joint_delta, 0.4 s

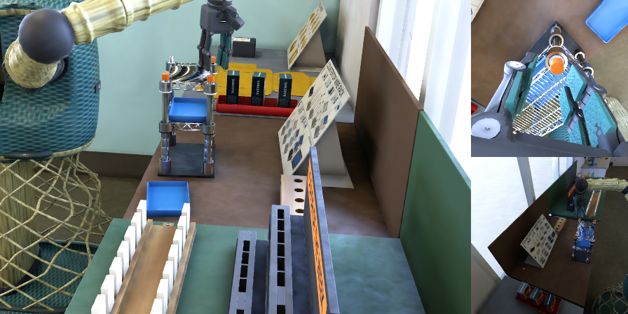R joints 136 61 69 110 -56 -99 -73, 601 -317 333, -7 12 -99, -85 -53 0, 40. Torso joints 513. Base. Camera 746 -2013 753, -4 93 -38, 100 6 5

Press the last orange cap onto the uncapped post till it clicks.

R481414502452517549610500 B500500500
